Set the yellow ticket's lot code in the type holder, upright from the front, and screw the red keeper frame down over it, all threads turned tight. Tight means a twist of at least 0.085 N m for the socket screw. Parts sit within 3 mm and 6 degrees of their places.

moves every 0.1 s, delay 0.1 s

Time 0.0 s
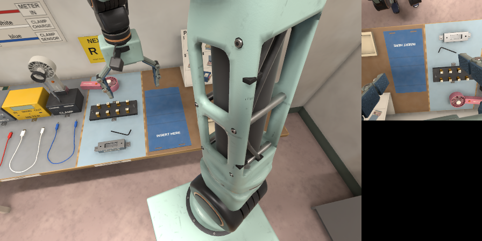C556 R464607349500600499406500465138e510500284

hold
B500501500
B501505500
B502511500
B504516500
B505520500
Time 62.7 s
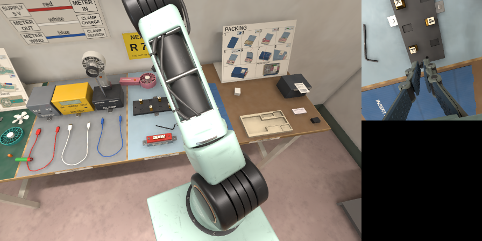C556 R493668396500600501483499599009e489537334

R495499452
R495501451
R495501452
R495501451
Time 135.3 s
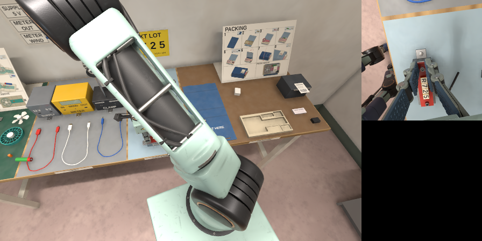C556 R463676342500600500458500591015e469526306

R502500498500449500500
R501500499500468500500
R500500500500493500485
R499500501500523500500
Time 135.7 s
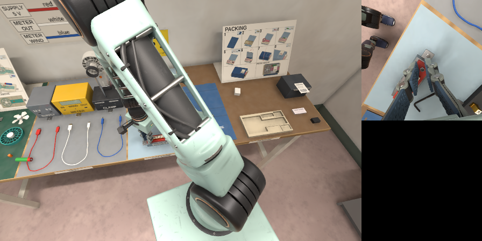C556 R464676341500600500414500552015e475525311

R499500502500545500500
R498500502499554500500
R498500503499556501500
R499500504500556500500
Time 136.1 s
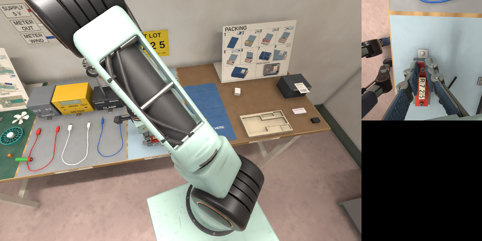C556 R463676342499600499465500594015e470526307

R501500503500556500500
R502500503500555500500
R502500503500553500500e482510485
R502500501500533499500
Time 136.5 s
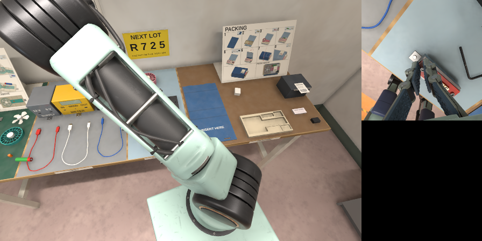C556 R463676344499600499548501588009e463529301

R501500500501507499510
R500500498501478500506
R499500497500454500500
R499500497500444499500
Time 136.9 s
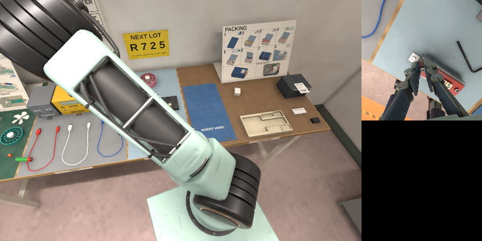C556 R463676344499600500552500585014e462530300

R500500496500443499500
R500500497500443500500
R501500498500445500500
R502500497501444500500
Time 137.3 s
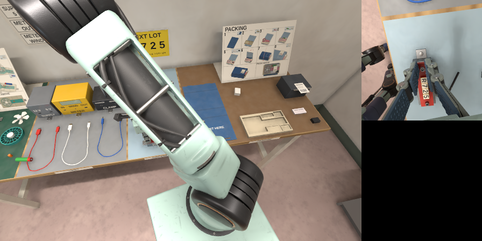C556 R463676342500600500459500591015e468527305

R502500498501448500500
R501500499500467500500
R500500500499493500485
R498500500499523501500
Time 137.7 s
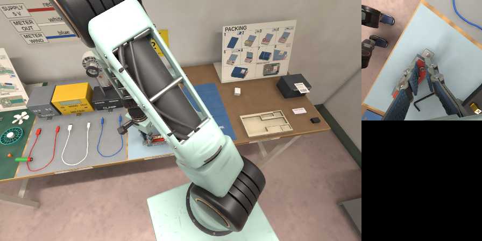C556 R464677341500600501415499552015e474525310

R498500502499546501500
R498500503500555500500
R498500503500557500500
R499500503500556500500
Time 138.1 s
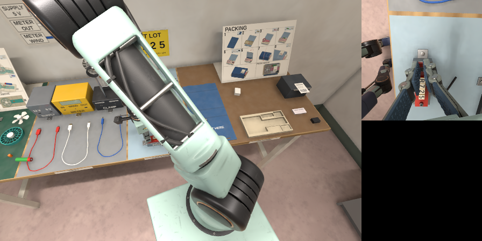C556 R463676342499600500465500594009e470526307

R500500503499557500500
R501500503500556500500
R502500502500552500500
R502500501500532500500
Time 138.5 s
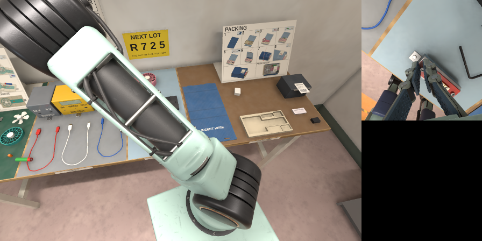C556 R463676344499600500548501588009e463530301

R501500500
hold
R500500500500500499500
hold
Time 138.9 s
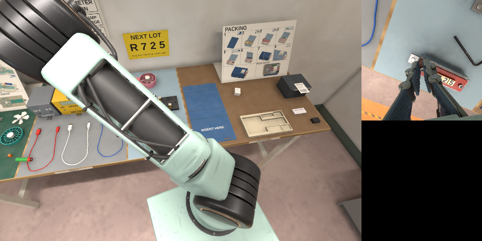C556 R463676344499600500563501577009e461531299

hold
R500500498500476500510
R499500497500452500506
R499500496500444500500
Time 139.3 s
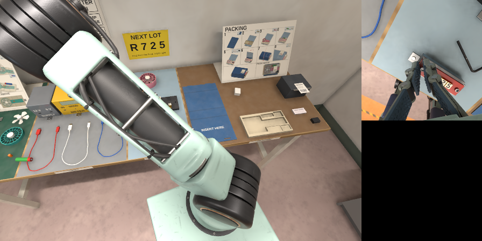C556 R463676344500600500552500585009e461531300

R500500496501443500500
R501500497500443500500
R501499498500443500500
R501500498500444500500
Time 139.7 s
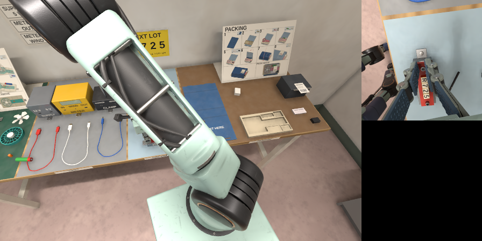C556 R463676342500600500458500591015e468527305

R501500498500449500500
R500500499500468500500
R500500500500493500485
R499500500500523500500
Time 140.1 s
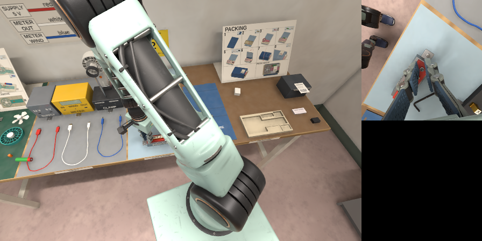C556 R464677341500600500415500552015e475525310

R499500501499546501500
R498500503499554501500
R498500503499556500500
R499500503500556500500
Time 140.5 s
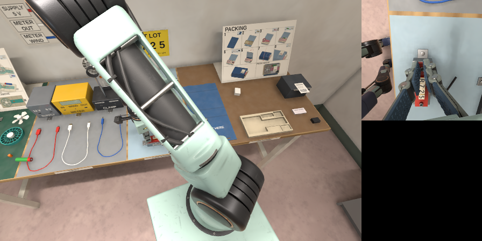C556 R463676342499600499455500589009e470526307

R500500503500556500500e480509482
R501500503500556500500
R502500503500553499500
R501500501500533499500
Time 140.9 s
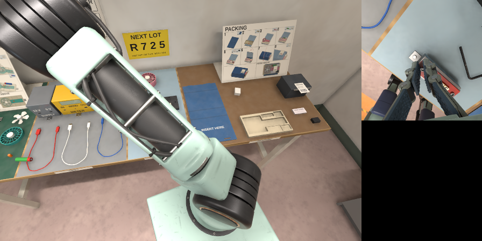C556 R463676344499600500548501588009e463530300

R501500500500507500510
R500500498501480500506
R499500497501459499500
R500500498501450499500
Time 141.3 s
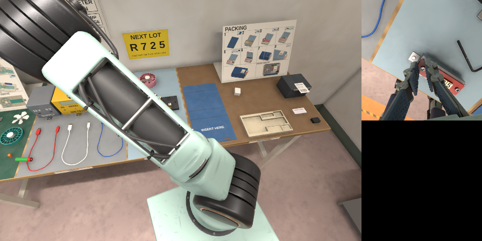C556 R463676344499600500545500589015e461530299

R500500498500448500500
R501500498500448500500
R501500498500448500500
R501500498500448500500
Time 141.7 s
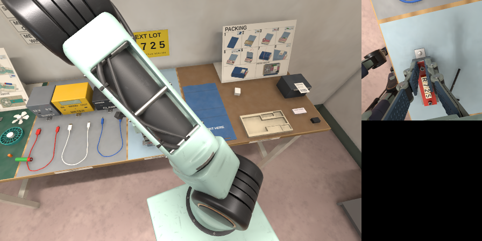C556 R463676343500600500477500597015e468527304

R502500499501453500485
R501500500500471500500
R500500500500490500500
hold
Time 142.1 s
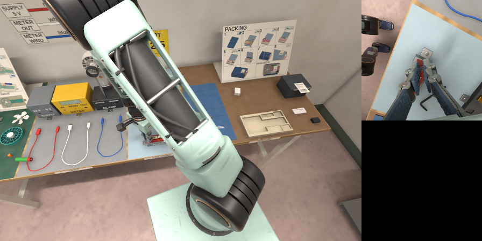C556 R464676342500600500422500562008e473525309

hold
hold
R499500500500502500500
R499500501500512500500
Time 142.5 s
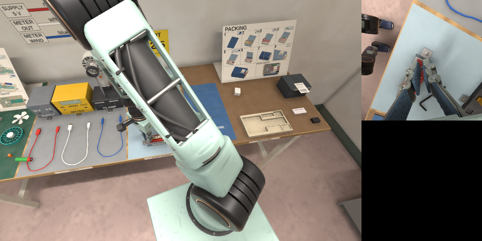C556 R464676342500600500422500563008e473525309

R499500501500522500500
R499500501500526501500
R499500501500527501500
R499500501500527500500
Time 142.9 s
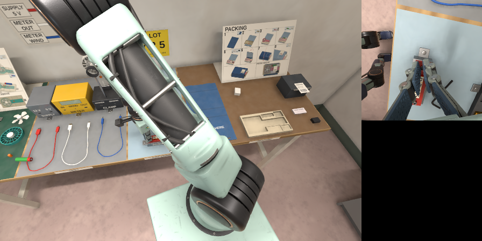C556 R464676342499600500446499584008e471526308

R499500501500527500500
R499500501500527500500
R500500501500527500500
R500500501500527500500
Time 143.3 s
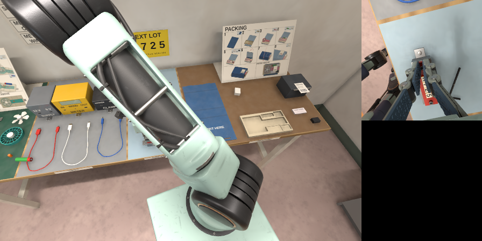C556 R464676343499600500485500599008e468527304

R500500501500526500500
R500500501500526500500
R500500501500526500500
R501500501500527500500
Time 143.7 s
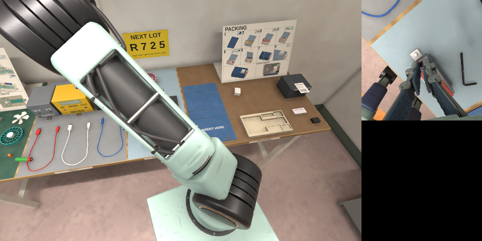C556 R464676343499600500525500597008e464529301

R501500501500525500500
R501500500500515500500
hold
hold
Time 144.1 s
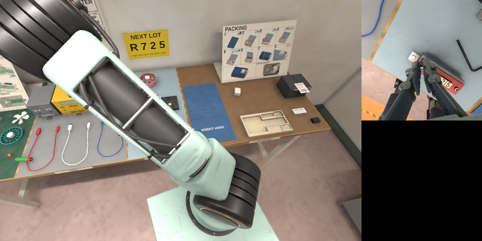C556 R464676344499600500552501585008e462530299

R500500499500480500510
R500500498500460500507
R500500498500453500500
R499500499501452500500
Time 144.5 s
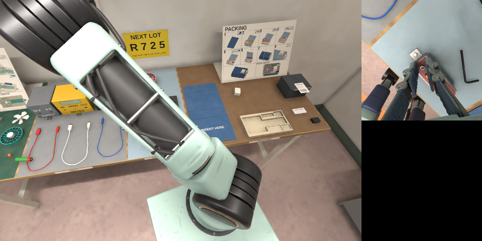C556 R464676343499600500516500599018e464529301

R499500499501453500500
R500500498500453500500
R501500498500453500500
R501500499501456500485
